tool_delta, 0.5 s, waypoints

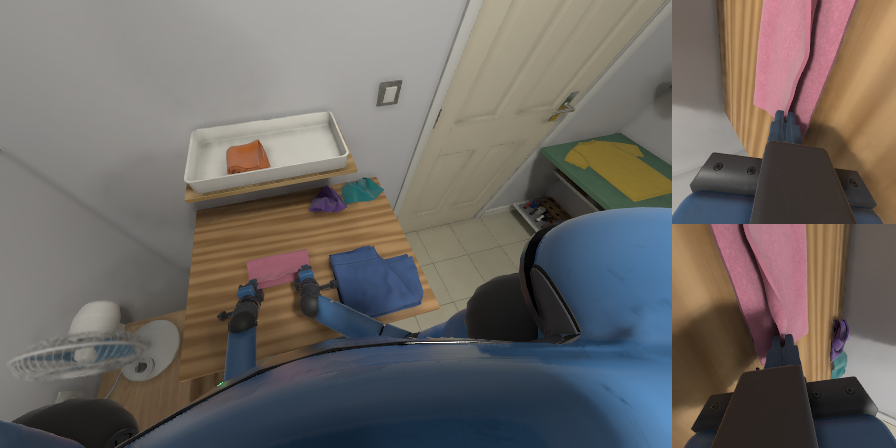R -121 840 336, -22 62 75, -18 -78 60, 5. L -317 841 279, -22 63 75, 18 78 -60, 3. Base. Camera 1629, 0 84 55, 100 0 0

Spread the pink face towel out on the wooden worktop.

R500495499498500500498 L500505499502500500498 B500500500
